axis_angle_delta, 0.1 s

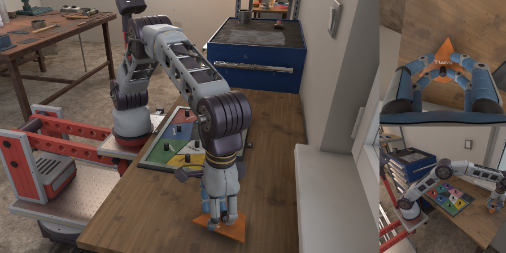R 770 -519 849, -1 1 -100, -43 90 1, 29, tips 18 -23 147, 18 22 146, -18 14 144, -18 -14 145. Base. Camera 838 -994 1352, -23 83 -50, 97 26 0

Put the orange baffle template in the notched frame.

position: -0.1 0.2 0.3; rotation: 0.69 -0.13 0.71 0.2; gripper: 2.9; thumb: 0.0 0.0 0.0; index: 0.0 0.0 0.0; middle: 0.0 -0.6 -0.3; ring: 0.0 0.7 -0.3
base: 0.0 0.0 0.0
